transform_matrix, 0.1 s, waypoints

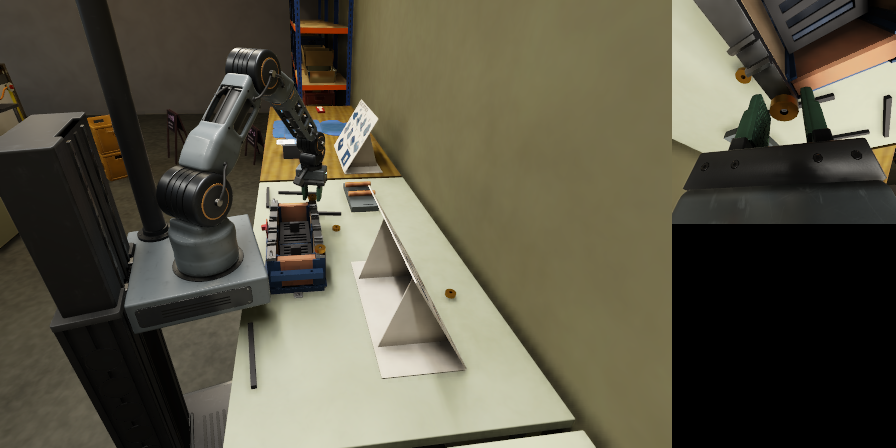R 410 322 140, 0 0 -100, -87 50 0, 37. Base. Camera 97 -736 682, 31 80 -51, 94 -35 2
matrix: -0.501 -0.865 0.005 0.410 -0.865 0.501 0.001 0.322 -0.003 -0.003 -1.000 0.140; gripper: 0.037
base: 0.000 0.000 0.000

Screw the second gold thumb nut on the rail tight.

matrix: -0.026 -1.000 0.004 0.410 -1.000 0.026 0.003 0.322 -0.003 -0.004 -1.000 0.140
base: 0.000 0.000 -0.001
